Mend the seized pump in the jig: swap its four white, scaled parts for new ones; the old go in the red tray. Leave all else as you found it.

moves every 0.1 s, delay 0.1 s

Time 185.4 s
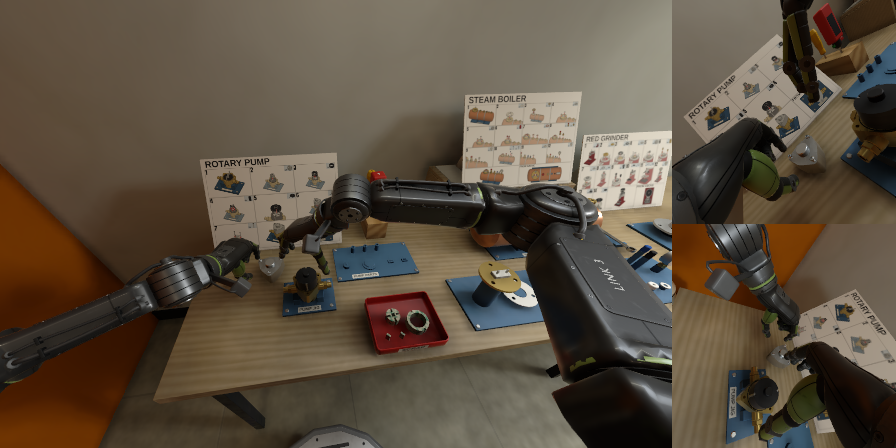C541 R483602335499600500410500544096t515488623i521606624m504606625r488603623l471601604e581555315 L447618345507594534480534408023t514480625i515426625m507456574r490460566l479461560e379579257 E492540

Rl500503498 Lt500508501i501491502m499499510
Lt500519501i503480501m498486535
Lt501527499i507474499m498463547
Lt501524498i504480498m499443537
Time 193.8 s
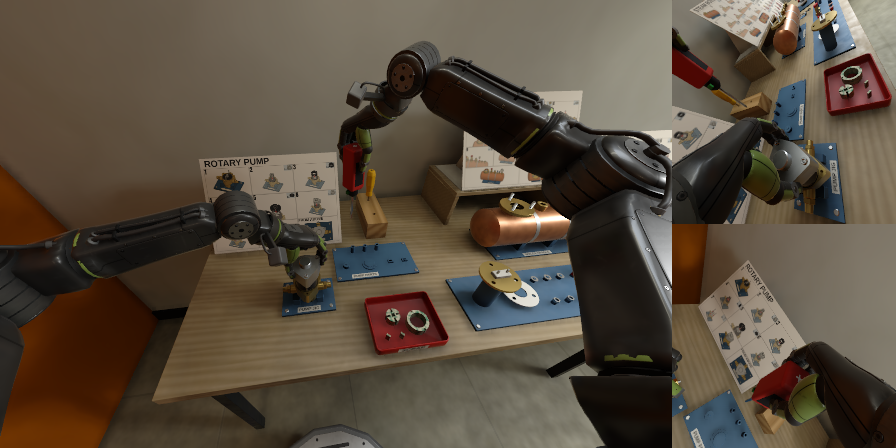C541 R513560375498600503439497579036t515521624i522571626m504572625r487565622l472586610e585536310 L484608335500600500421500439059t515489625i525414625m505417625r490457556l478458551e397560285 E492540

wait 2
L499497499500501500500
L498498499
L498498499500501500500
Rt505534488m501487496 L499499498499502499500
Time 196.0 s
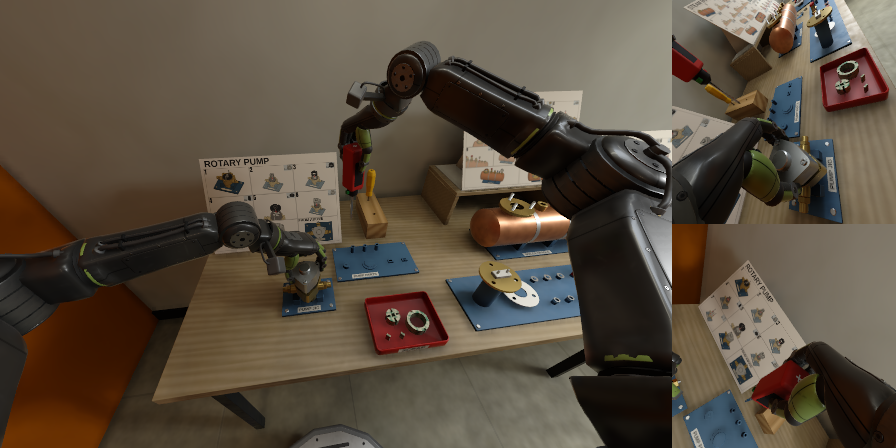C541 R513560375498600503439497579036t516521624i520572626m504572625r487565622l472586610e585536310 L483614335501600500420500440059t514490624i525415625m505417625r490457556l478458551e396564284 E492540

L501504499t502472496i497516499m501513498
Lt501490500i498505500m501505500
L500499499t500501500i500499500m500499500
Lt500503500i500497500m500497500
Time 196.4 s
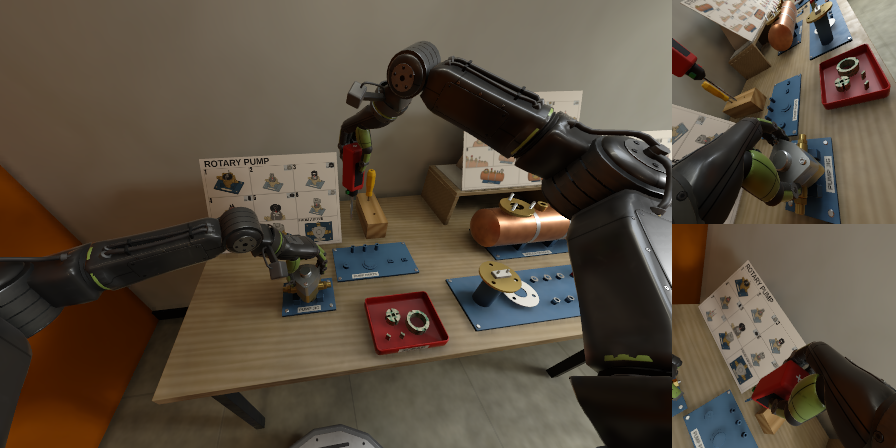C541 R513560375498600503439497579036t516521624i520572626m504572625r487565622l472586610e585536310 L484616335501600500420500440061t514491625i526414625m505416625r490457556l478458551e397565285 E492540

Rt501534489i500479494 Lt500504500i500495500m500495500
Lt500511499i498489500m501489500r500502504l500501502
Lt501508500i498491500l501502505
Lt501503500i499499500m501498500r500502507l500501504
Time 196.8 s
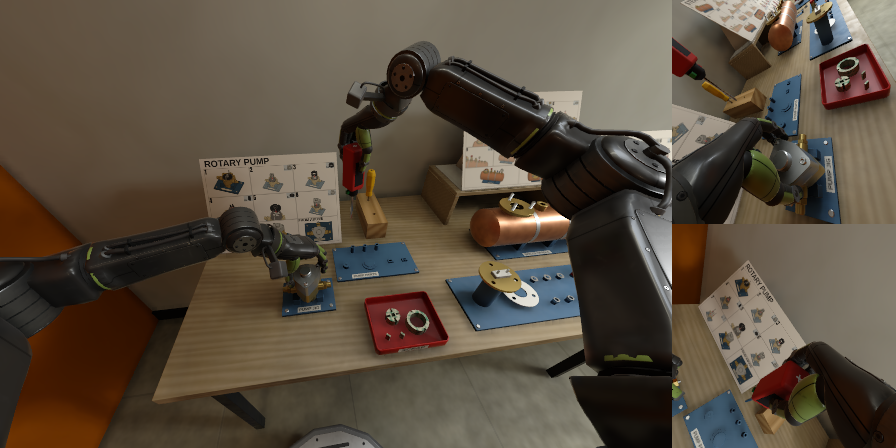C541 R513560375498600503439497579036t515521624i521572626m504572625r487565622l472586610e585536311 L484616336501600499420500440078t514499624i525405626m505407625r490458558l478459552e397565285 E492540

Li499505500r500500504
Lt500498500r500500503l500500502
Lt500498500r500500502
Lr500500502l500500502
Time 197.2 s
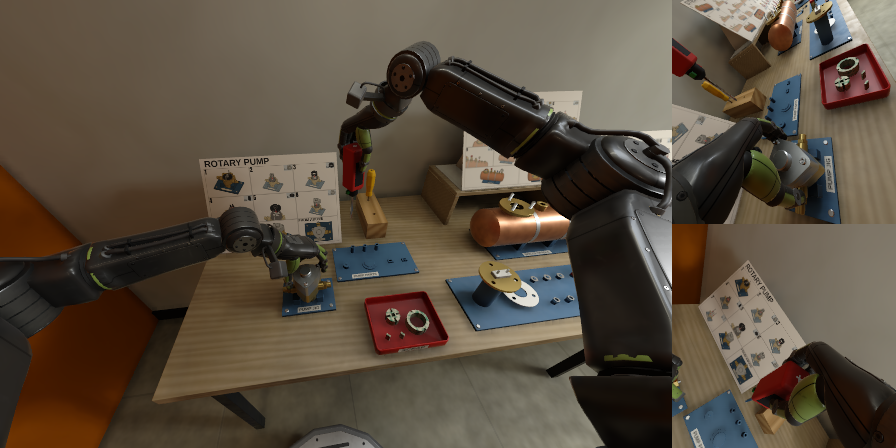C541 R513560375498600503439497579036t515521624i521572626m504572625r487565622l472586610e585536311 L484616336501600499420500440076t515499624i523408626m506408625r490459564l478460557e397565285 E492540

Lr500500502l500500502
L500498498t500506500i500493500m500494500
L500493498t500508500i500492500m500492500r500501501
L499485499
L498474500501499500500l501501501
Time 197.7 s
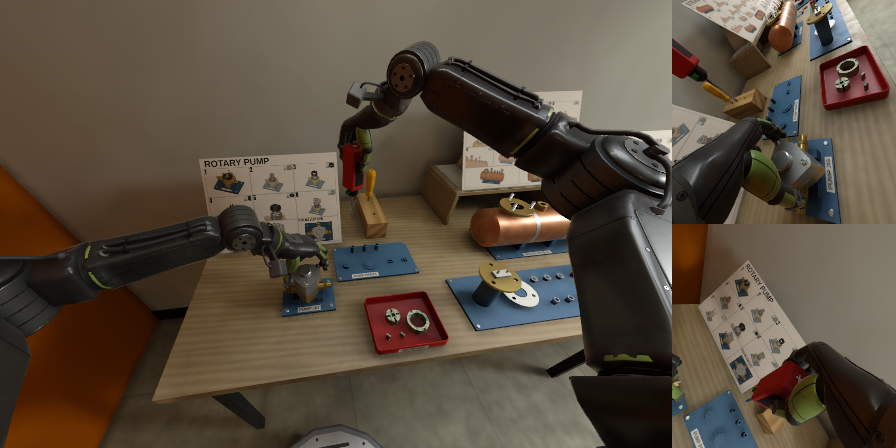C541 R513560375498600503439497579036t515521624i521572626m504572625r487565622l472586610e585536311 L483612335501600500420500440091t515506624i524400626m506400626r490460566l478460559e396563285 E492540

L493468501501497499500
L477483508505491496500e483494485
R499498497 L461504515509484493500e472507472
R492498492 L453516518511481492500e470516466
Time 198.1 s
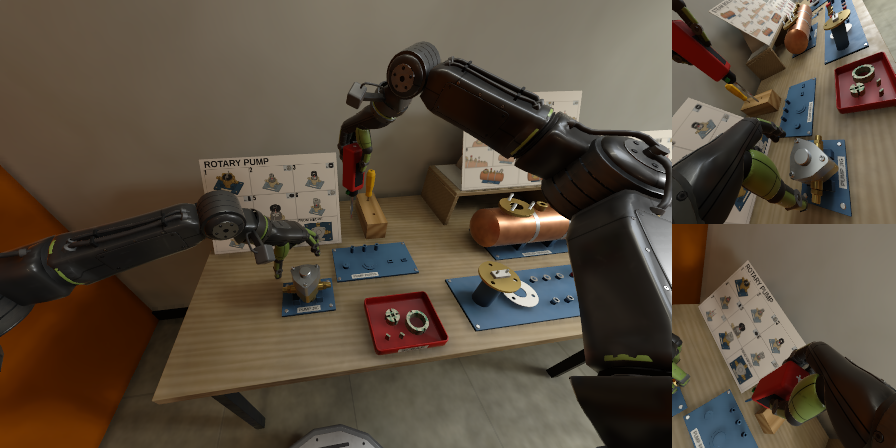C541 R513560375498600503439496579036t514521624i521572626m504572625r487565622l472586610e585536311 L474607340506600508430510430092t515507624i523400626m506400625r490460566l479461560e389562278 E492540

R484498484 L452521518511481492500
R473498472 L454520518511482492500
R463499461 L459518516510484493500
R457499455 L470513512507488495500
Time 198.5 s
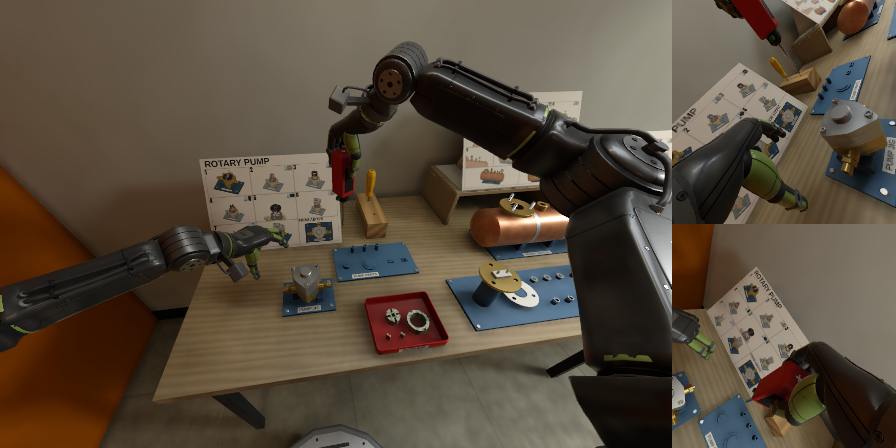C541 R501560364498600503439496579036t514521624i521572626m504572625r487565622l472586610e583535311 L455616349513596526453529417092t515507624i523400626m506400625r490460566l479461560e380570264 E492540

R455499454e478488504 L481508507505492497500
R455500454e473486504 L491503503503496499500
R457501456499499500500e470489504
R467505465499499501500e476494503
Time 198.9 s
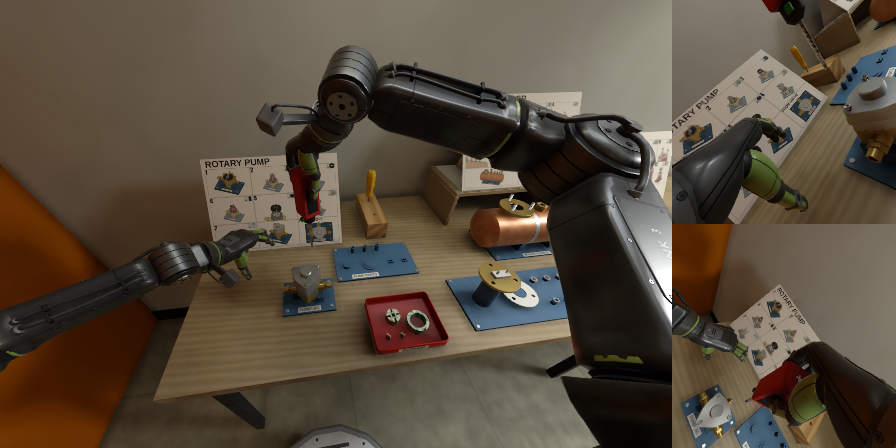C541 R481562344498600502439497579036t514521624i521572626m504572625r487565622l472586610e572529313 L449619351514594531460534415092t515507624i523400626m506400625r490460566l479461560e379573261 E492540

R479509476t504534489 L502498499500500500500
R491507488
R499503497 L502499500
hold
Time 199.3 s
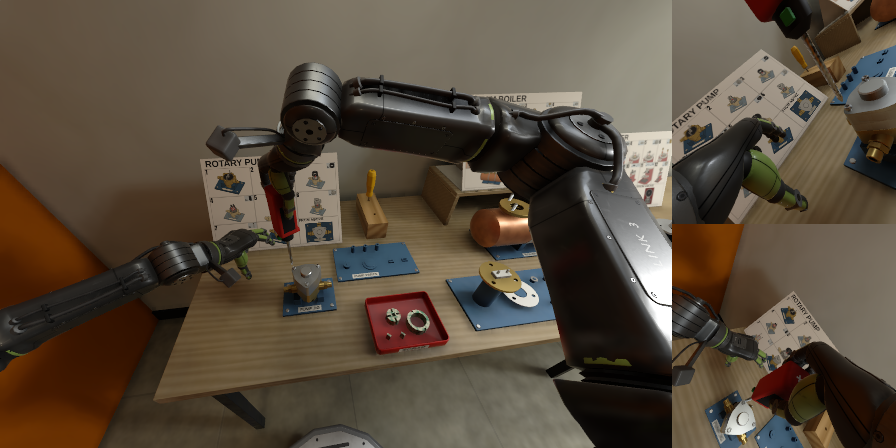C541 R475565338497600502438497579036t515521624i521572626m504572626r487565622l472586610e568529314 L449618351514594531460534415092t515507624i523400626m506400625r490460566l479461560e379573261 E492540

L501499499
R501498498
hold
hold
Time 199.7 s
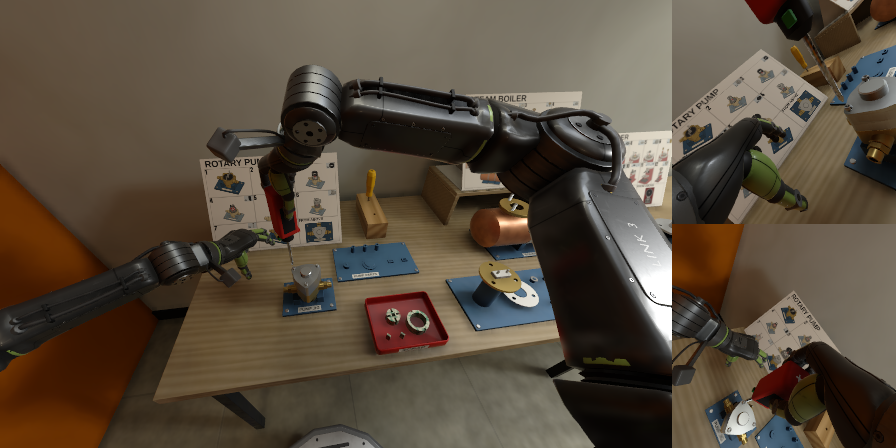C541 R475565338497600502438497579036t515521624i521572626m504572626r487565622l472586610e568529314 L449618351514594531460534415092t515507624i523400626m506400625r490460566l479461560e379573261 E492540

hold
R502498500
L502499500
R502498499
hold
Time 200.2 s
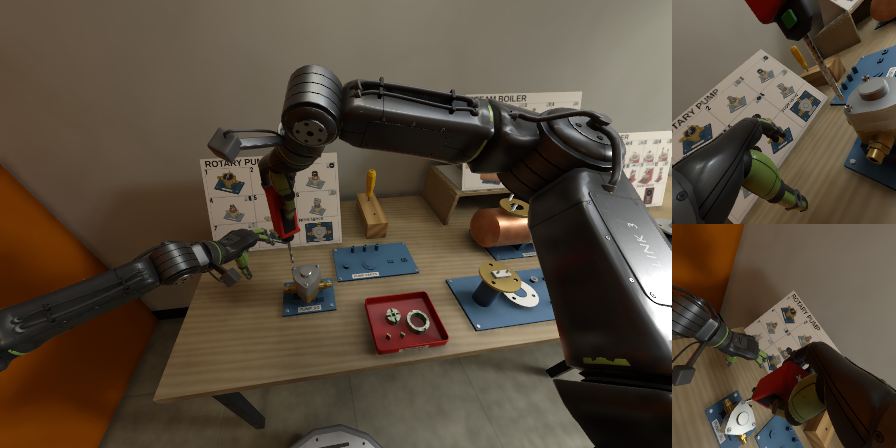C541 R476565338497600502438497579036t515521624i521572626m504572626r487565622l472586610e568529314 L450618352514594531460534415092t515507624i523400626m506400625r490460566l479461560e379573261 E492540

hold
R501499499t503535487i500478493l500499500
R502500499t504537486i500477493m500486495
R502501499
R502500499
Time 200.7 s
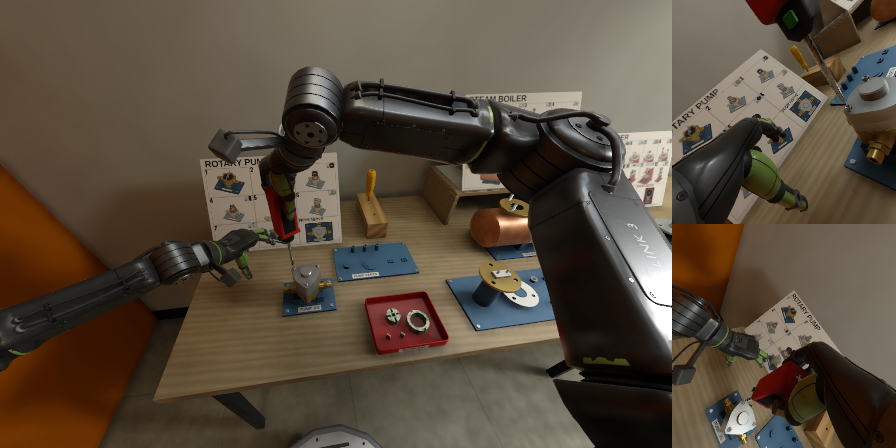C541 R476566338497600502438497579036t515521624i522572626m504572625r487565622l472585610e568530314 L450618352514594531460534415092t515507624i523400626m506400625r490460566l479461560e379573261 E492540

R501501499499500500500
R501502499
R501502499
R501502499
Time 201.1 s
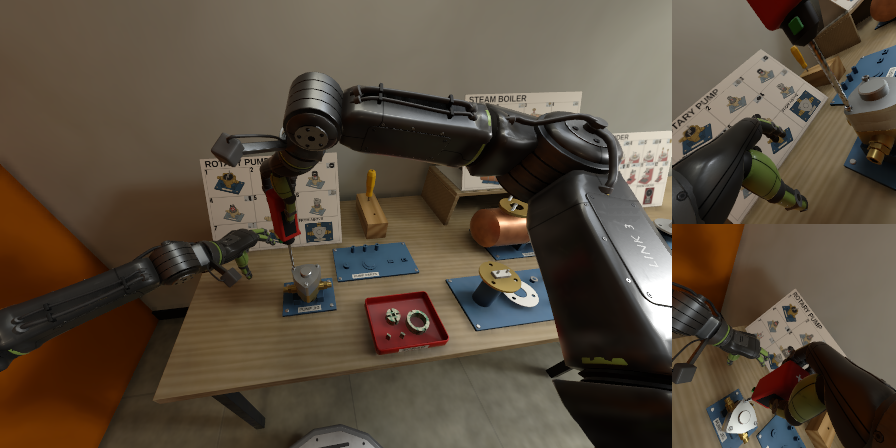C541 R476567338497600501438498579036t515521624i522572626m504572625r487565622l472585610e568531314 L450618352514594531460534415092t515507624i523400626m506400625r490460566l479461560e379573261 E492540

R502506499
R502510498
R502511499
hold
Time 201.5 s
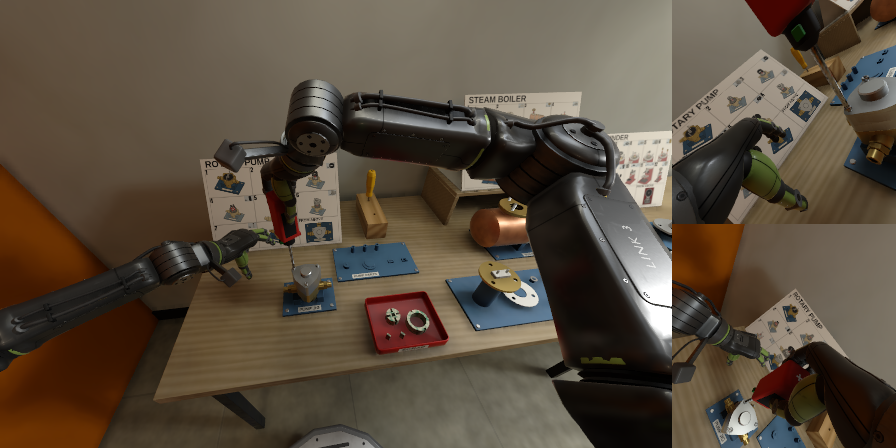C541 R475568338496600502438496579036t515521624i522572626m504572625r487565622l472585610e568532315 L450618352514594531460534415092t515507624i523400626m506400625r490460566l479461560e379573262 E492540

hold
L501499500
R502511499
hold
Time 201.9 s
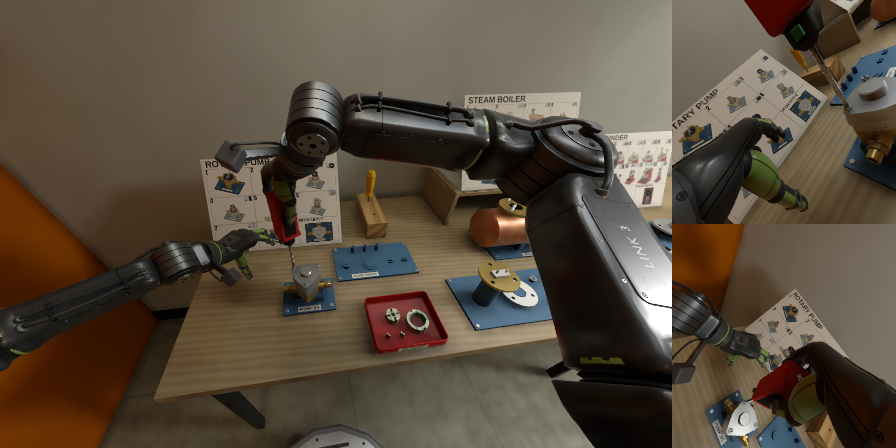C541 R475568339496600502438496579036t515521624i522572626m504572625r487565622l472585610e568532315 L450618352514594531460534415092t515507624i523400626m506400625r490460566l479461560e379573262 E492540

Rt504538486m500487496
L501499500
hold
hold
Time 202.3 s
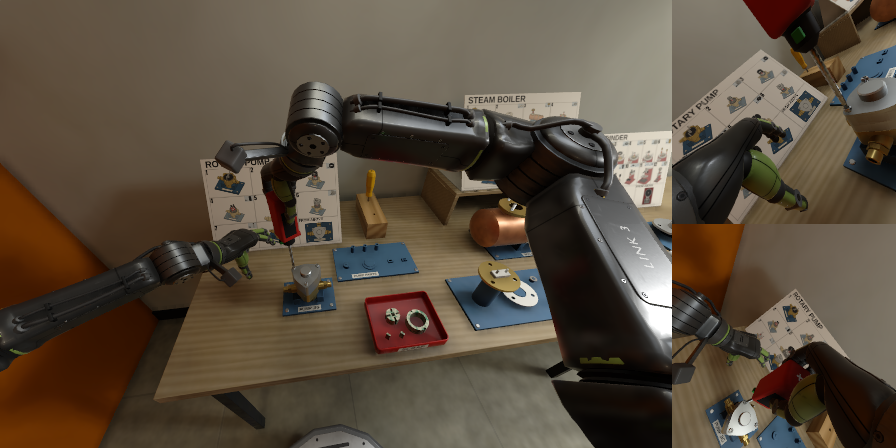C541 R475569339496600502438496579036t515521624i522572626m504572625r487565622l472585610e568532315 L450618352514594531460534415092t515507624i523400626m506400625r490460566l479461560e379573262 E492540

hold
hold
hold
R502510499
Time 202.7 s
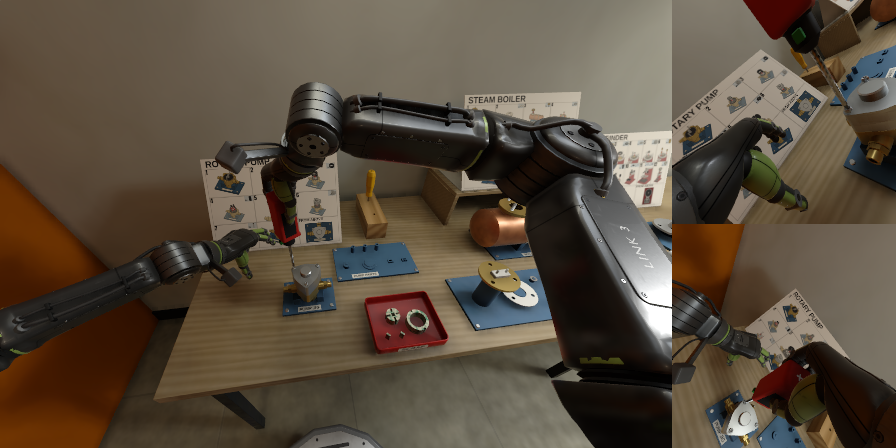C541 R475569339496600502438496579036t515522624i522572626m504572625r487565622l472585610e568532315 L450618352514594531460534415092t515507624i523400626m506400625r490460566l479461560e379573262 E492540

hold
hold
R502510498
hold
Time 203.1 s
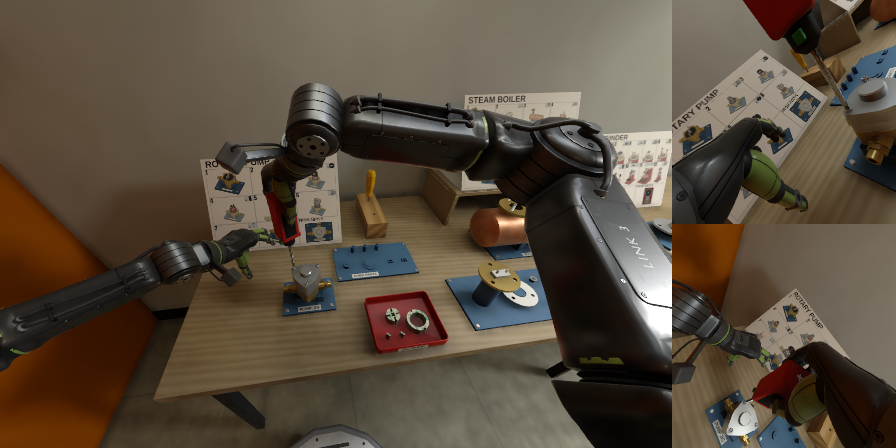C541 R475569339496600502438496579036t515522624i522572626m504572625r487565622l472585610e568532315 L450618352514594531460534415092t515507624i523400626m506400625r490460566l479461560e379573262 E492540

hold
hold
hold
hold
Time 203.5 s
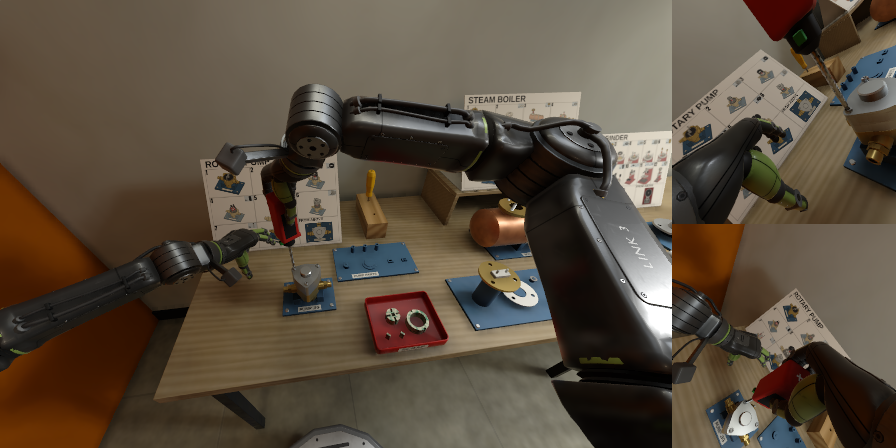C541 R475569339496600502438496579036t515522624i522572626m504572625r487565622l472585610e568532315 L450618352514594531460534415092t515507624i523400626m506400625r490460566l479461560e379573262 E492540

R502509499
hold
R502509499
R502509499
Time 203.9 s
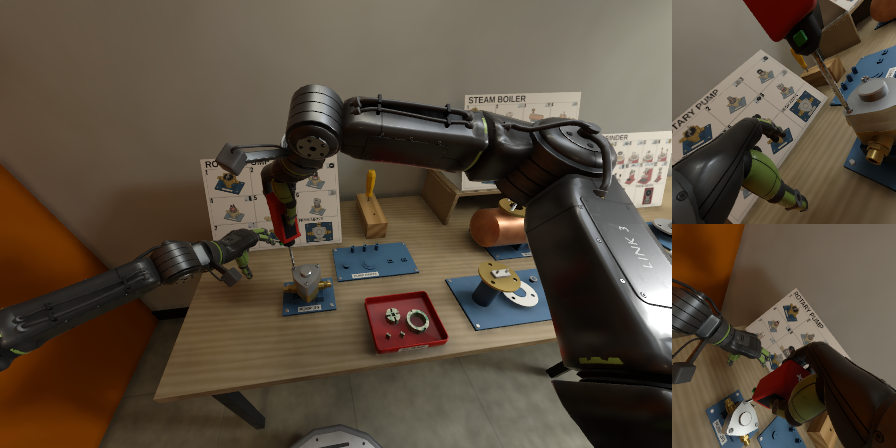C541 R475569339496600502438497578036t512522624i522571626m504573625r487565622l472585610e568532315 L450618352514594531460534415092t515507624i523400626m506400625r490460566l479461560e379573262 E492540

Rt510537487m500484496
Rt516536487i498480494m500482495
Rt522537487
Rt527538486i497484495m498482495
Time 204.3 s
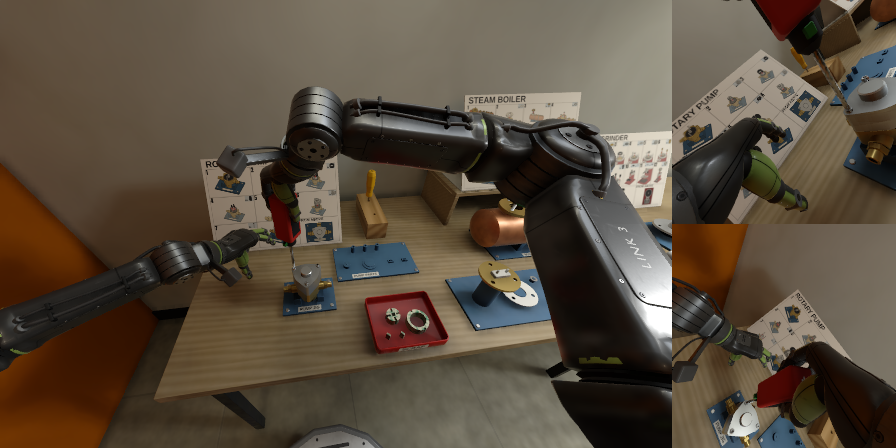C541 R475570339496600502437496577034t499523622i523567625m507575625r487565622l472585610e569533315 L450618352514594531460534415092t515507624i523400626m506400625r490460566l479461560e380573262 E492540

Rt528539486
Rt529539485m497481495
hold
hold
R503503500499496499500
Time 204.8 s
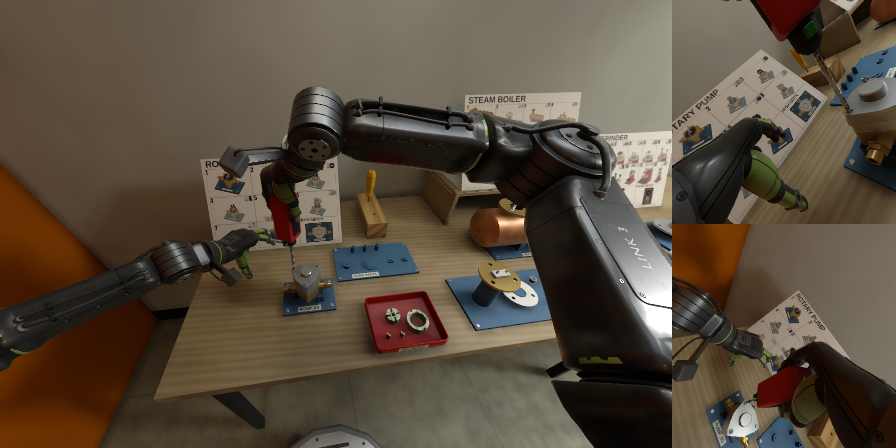C541 R475570339496600502435496576034t501522622i522568625m506575625r487565622l472585610e569533315 L450618352514594531460534415092t515507624i523400626m506400625r490460566l479461560e380573262 E492540

R503498500499487499500
R503498499499475499500
R502498499499468500500e506515503
R501497498499474500500t521540484i498480494m499484495
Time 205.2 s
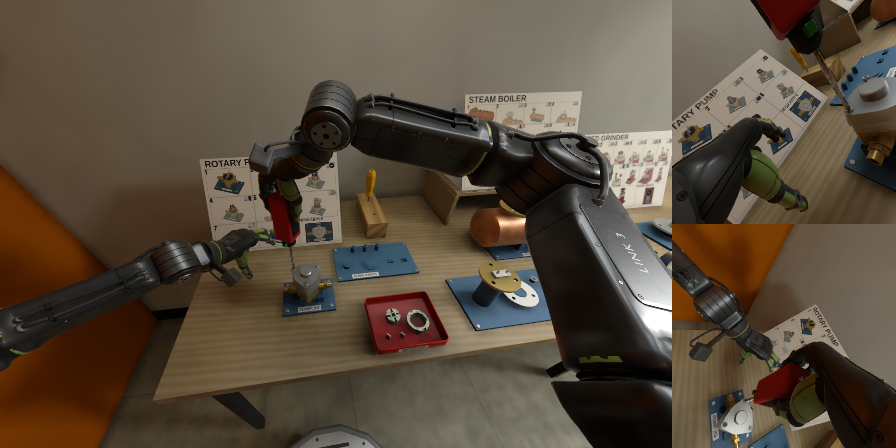C541 R476569338497600500412497548036t514521624i521571626m504573626r487565622l472585610e572538315 L450618352514594531460534415092t515507624i523400626m506400625r490460566l479461560e379573261 E492540

R500496498500485500500t517539484i499478493m499486495
R500494497500491500500
R501491498500493501500t509538485i499476493m500488496
R501487498500499501500
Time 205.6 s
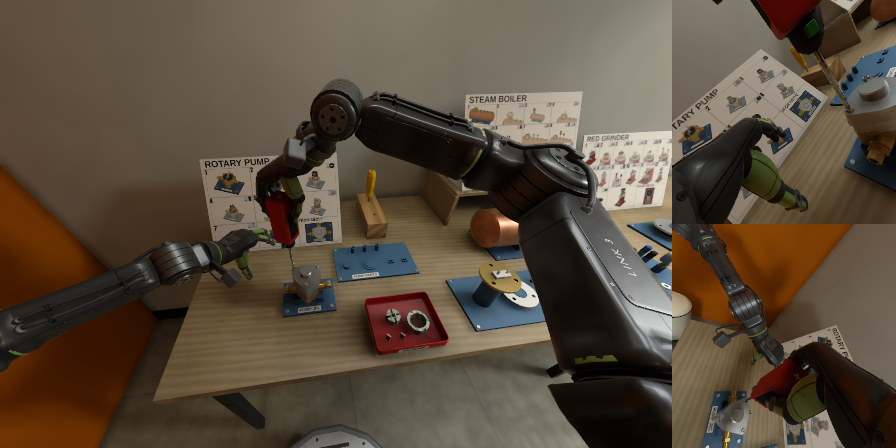C541 R476569338497600499404498529035t523522624i520573626m502571625r487565622l472585610e571541316 L450619351514594531460534415092t515507624i523400626m506400625r490460566l479461560e380573261 E492540

R502483497500506500500t505537485
R505479494501512500500t497537486i501476493m502488496
R509477489501517501500
R514482483501523501500
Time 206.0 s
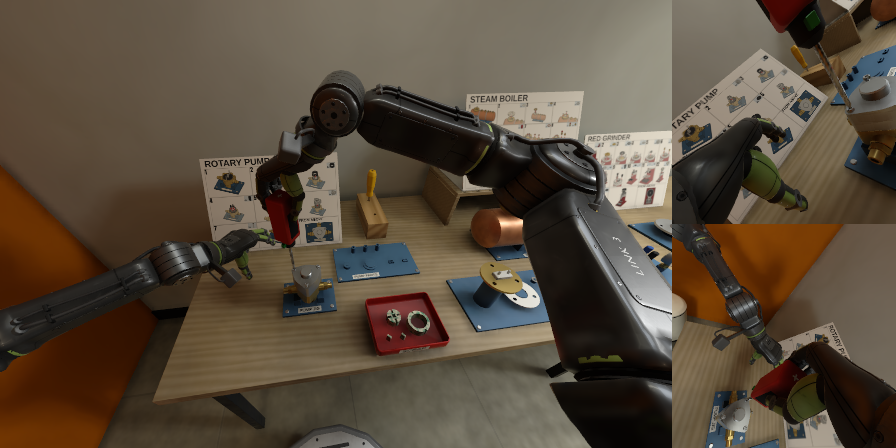C541 R477563336496600500410497543035t521523624i521573626m503573626r487565622l472585610e574536314 L450618351514594531460534415092t515507624i523400626m506400625r490460566l479461560e380573260 E492540

R517500480500527499500e512481491
R517503481499529499500e509481491
R515502482499527500500e504482492
R509502488500517500500
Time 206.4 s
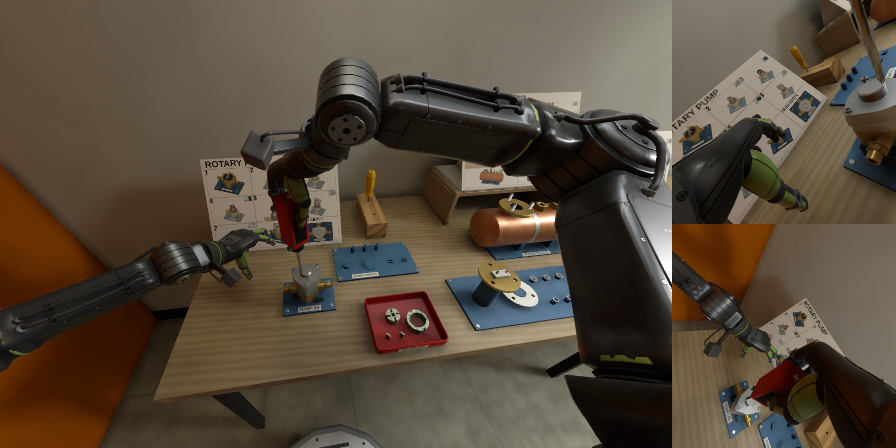C541 R484564328497600501434497575036t520523624i521573626m503573626r487565622l472585610e577527311 L450618352514594531460534415092t515507624i523400626m506400625r490460566l479461560e379573261 E492540

R504501494t501536485
hold
R501499499
hold
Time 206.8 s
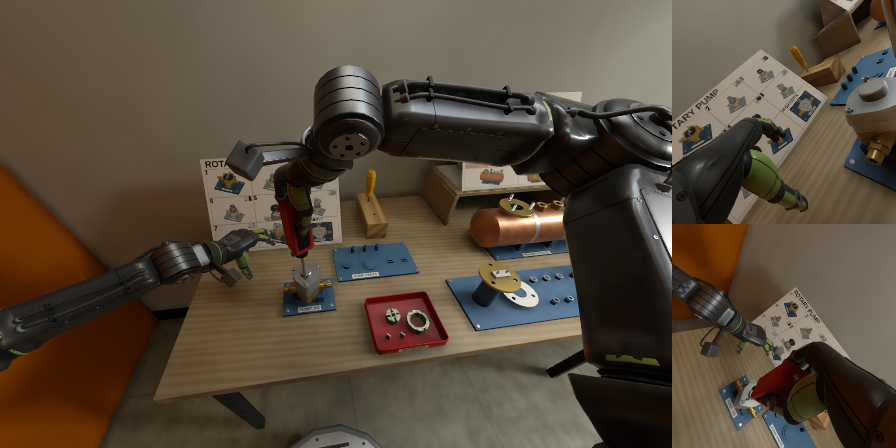C541 R485564327497600502438497579036t520523624i521573626m503573626r487565622l472585610e577527310 L450618352514594531460534415092t515507624i523400626m506400625r490460566l479461560e379573261 E492540

hold
R502499499t502536486
R502500499499500500500
R503500498
R503500498499500501500
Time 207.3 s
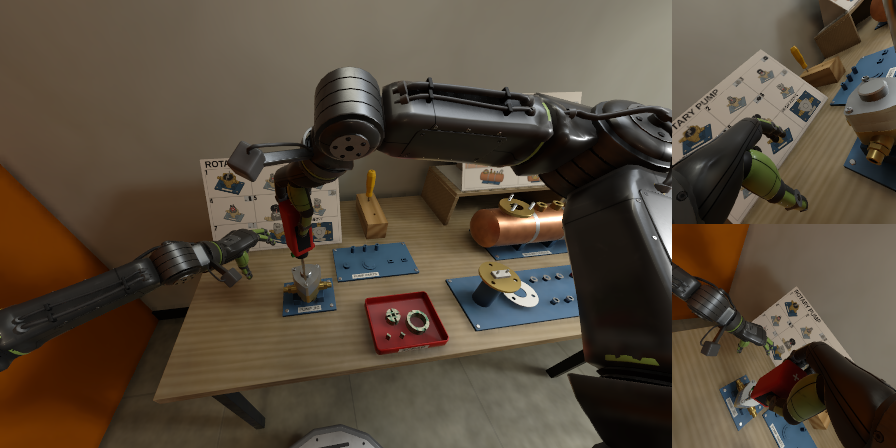C541 R485565327498600500438498579036t522523624i521573626m503573626r487565622l472585610e578527311 L450618352514594531460534415092t515507624i523400626m506400625r490460566l479461560e379573261 E492540

R502501499
R501502499
R501502499
R501503499
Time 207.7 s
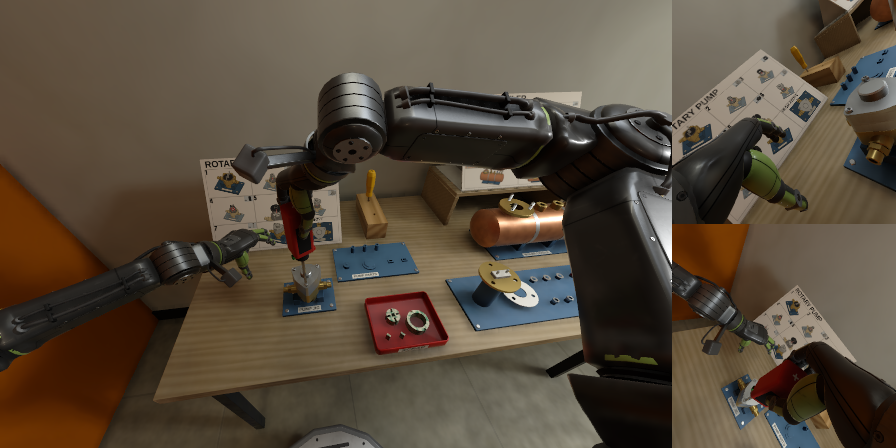C541 R485566326497600500438498579035t522523624i521573626m503573626r487565622l472585610e578528311 L450618352514594531460534415092t515507624i523400626m506400625r490460566l479461560e379573261 E492540

R501507499
R502510499
R502510499
R502510499
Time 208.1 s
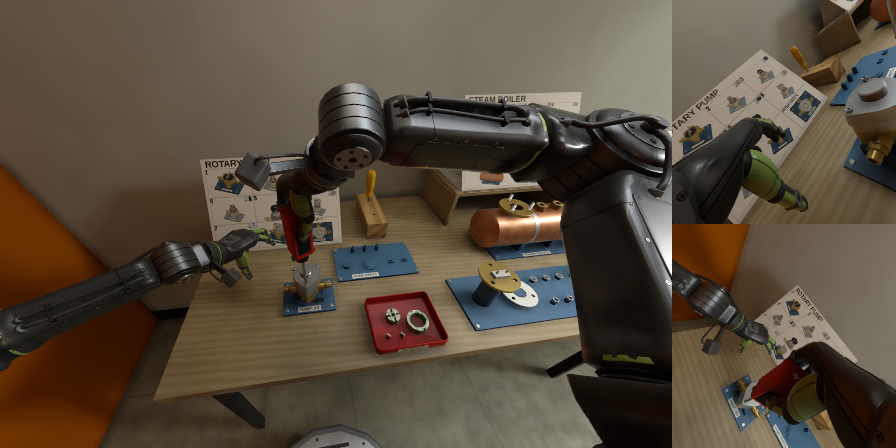C541 R485568327496600501438497579035t523523624i521573626m503572626r487565622l472585610e579529312 L450618352514594531460534415092t515507624i523400626m506400625r490460566l479461560e379574262 E492540

hold
hold
Rt496536486
hold
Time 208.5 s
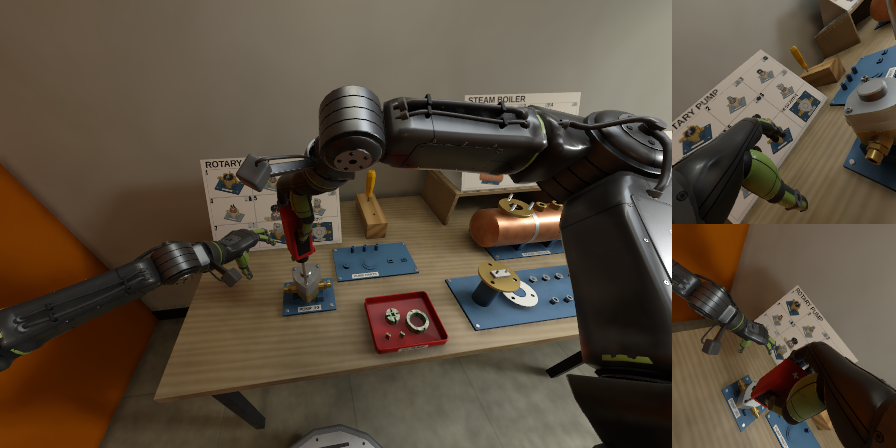C541 R485568327495600500438497579035t523523624i521573626m503572625r487565622l472585610e578530312 L450619352514594531460534415092t515507624i523400626m506400625r490460566l479461560e379574262 E492540

hold
hold
R502509499
Rt500536487
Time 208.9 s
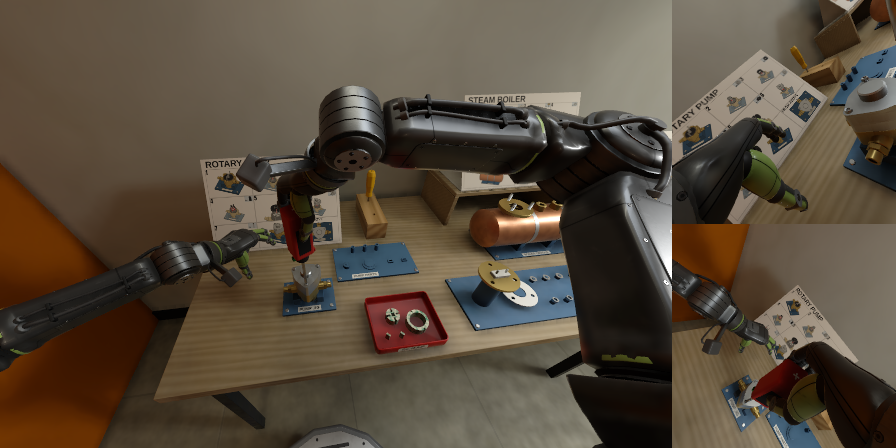C541 R485568327496600500438497579035t521523624i521573626m503573626r487565622l472585610e578530312 L450618352514594531460534415092t515507624i523400626m506400625r490460566l479461560e379574262 E492540

R502509499
hold
hold
hold
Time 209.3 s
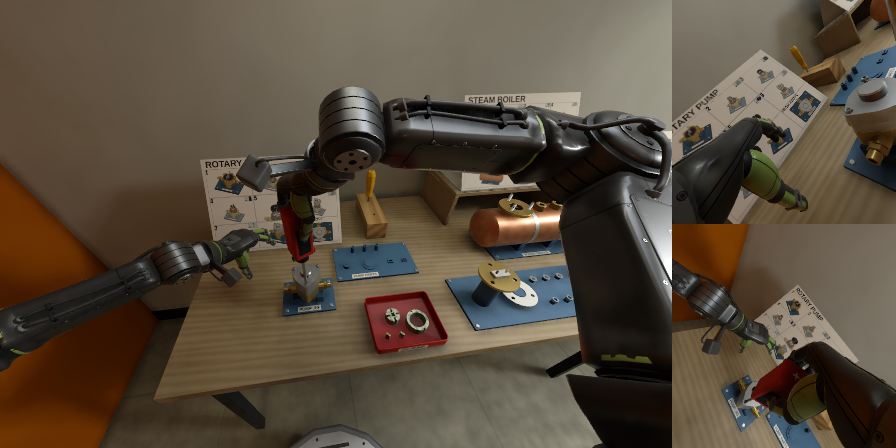C541 R485568327496600500438497579035t521523624i521573626m503573626r487565622l472585610e578530312 L450618352514594531460534415092t515507624i523400626m506400625r490460566l479461560e379574262 E492540

hold
Rt501536486
R502509499
hold
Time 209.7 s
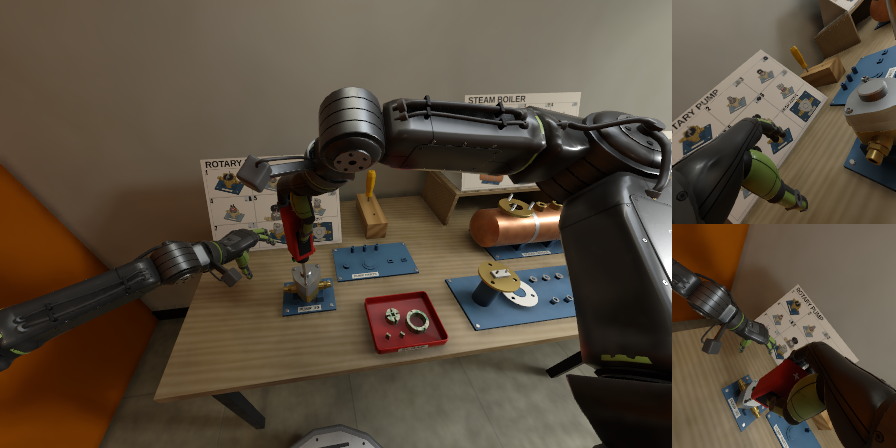C541 R485568327496600500438497579035t522523624i521573626m503573626r487565622l472585610e578530312 L450618352514594531460534415092t515507624i523400626m506400625r490460566l479461560e379573262 E492540

hold
hold
hold
hold
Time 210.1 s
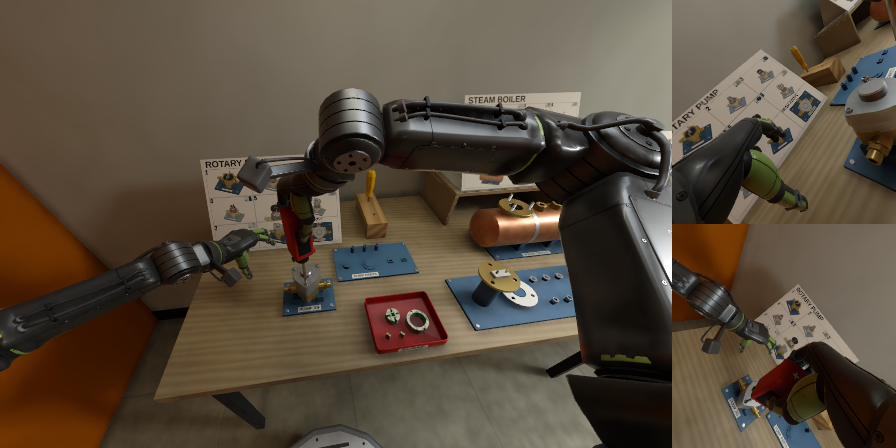C541 R485569327496600500438497579035t522523624i521573626m503573626r487565622l472585610e578530312 L450618352514594531460534415092t515507624i523400626m506400625r490460566l479461560e379573262 E492540

R503508498
hold
hold
R502508499t503536486
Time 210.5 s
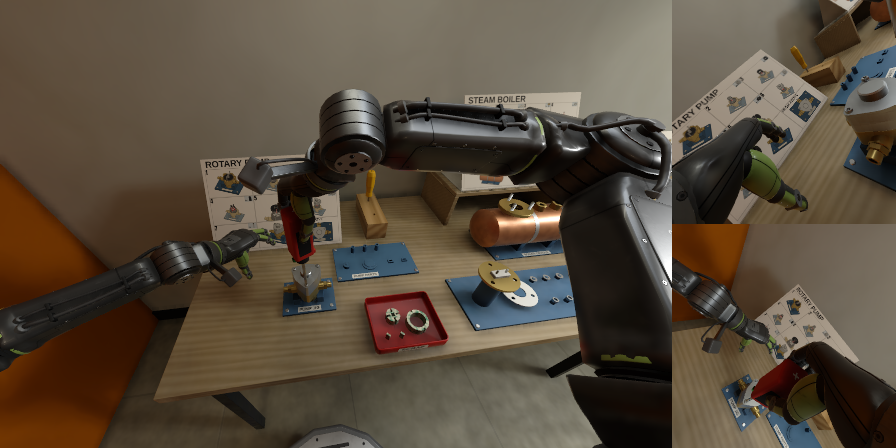C541 R485569327496600500438497578036t519523624i522573626m504574626r487565622l472585610e579530312 L450618352514594531460534415092t515507624i523400626m506400625r490460566l479461560e379573262 E492540

Rt508536486m500483495
Rt514537486i497478493m499481494
Rt519537486m499479494
Rt521538485
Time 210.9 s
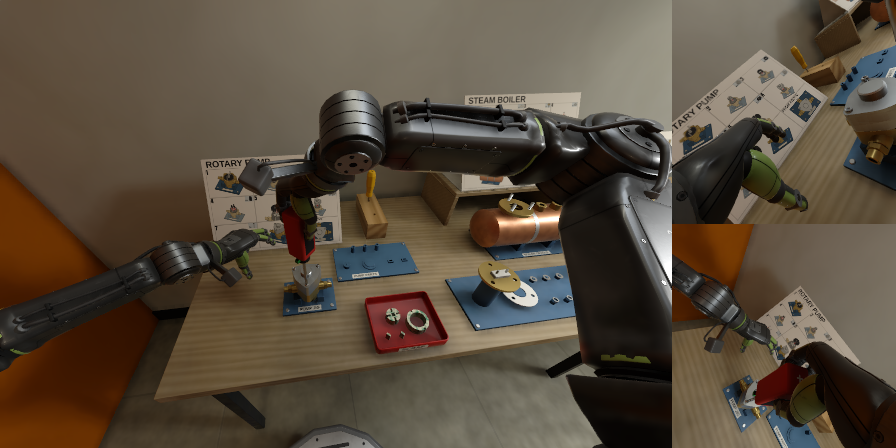C541 R485569327496600501436497577037t509523623i523571626m505577626r487565622l472585610e579530312 L450618352514594531460534415092t515507624i523400626m506400625r490460566l479461560e380574262 E492540

hold
hold
hold
R503503500499496499500
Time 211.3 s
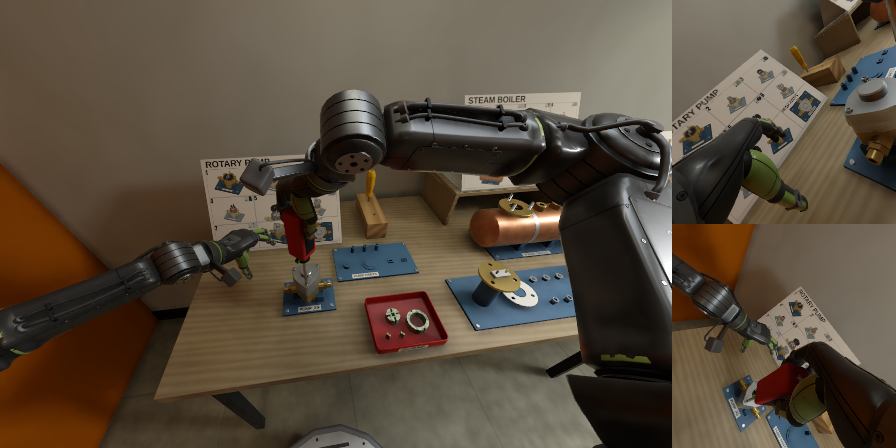C541 R485569327496600501436497577037t510523623i522571626m506577626r487565622l472585610e579530312 L450618352514594531460534415092t515507624i523400626m506400625r490460566l479461560e379574262 E492540

R503498500499488499500
R503498500500484500500
R502498499500482500500t517538484m498482494e507508500
R501496498500485500500
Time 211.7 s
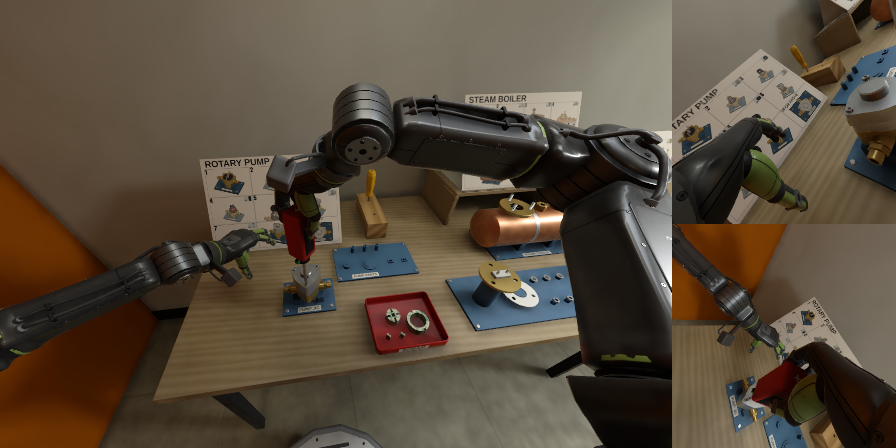C541 R485568327497600499419498558036t519522624i521572626m504574626r487565622l472585610e582534311 L450618351514594531460534415092t515507624i523400626m506400625r490460566l479461560e379573261 E492540

R501495497500489501500
R501493497500491501500m500487496
R501490498500493500500
R500486498500499500500t507537485i499476493
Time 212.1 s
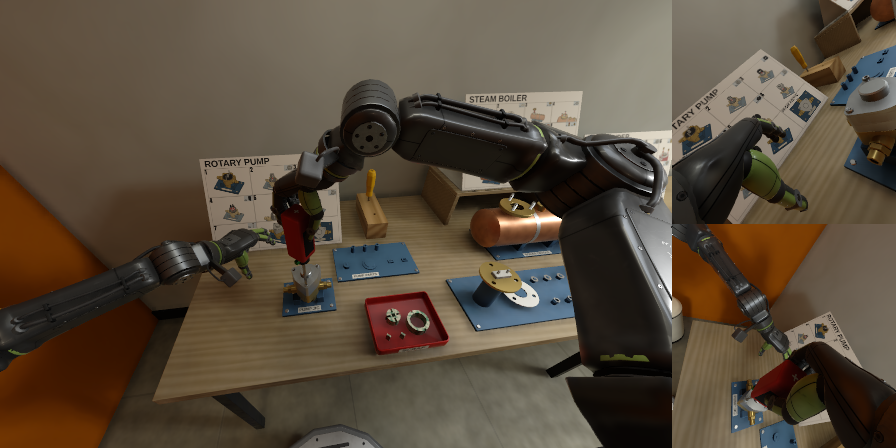C541 R486568326498600498410499544035t525523624i520573626m502572625r487565622l472585610e583536311 L450618351514594531460534415092t515507624i523400626m506400625r490460566l479461560e379573261 E492540

R501482499500506501500t495536486i500476493m503487496
R503479503501510501500
R505477509501512501500
R509494516499516499500
